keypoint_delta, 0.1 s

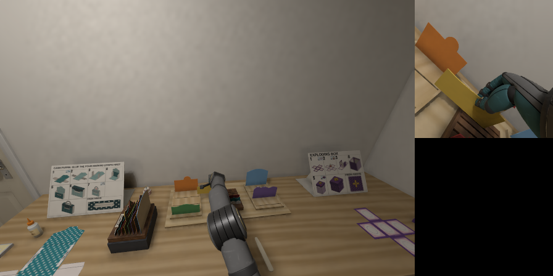R 25 605 687, -1 98 21, -9 -21 97, 0, tips 14 34 104, 18 43 105, 3 45 104. Base. Camera 743, 0 38 92, 100 0 0

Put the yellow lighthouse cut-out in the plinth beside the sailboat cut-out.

R572494496503502491502501500t502509497i498492497m500498499 B500500500
